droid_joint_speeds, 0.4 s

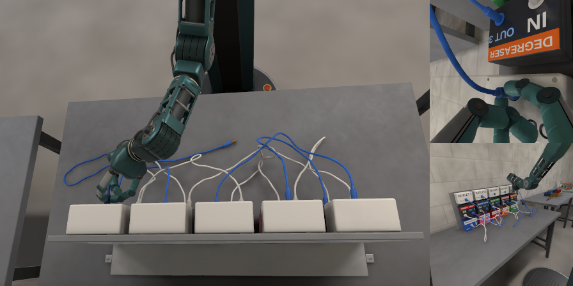R joints 14 35 73 -49 -93 -23, 638 -287 1054, 62 -60 -50, 78 48 40, 20, tips 0 29 106, 11 6 152, -12 7 152. Torso joints 775. Base. Camera 769 67 1799, -33 -10 -94, 1 99 -11

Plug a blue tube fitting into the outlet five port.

[0.00, 0.00, -0.01, 0.00, 0.01, -0.01, 0.86, 0.000, 0.000, 0.000, 0.061, 0.035, 0.025, -0.063, 0.036, 0.026, 0.000, 0.000, 0.000, 0.000]
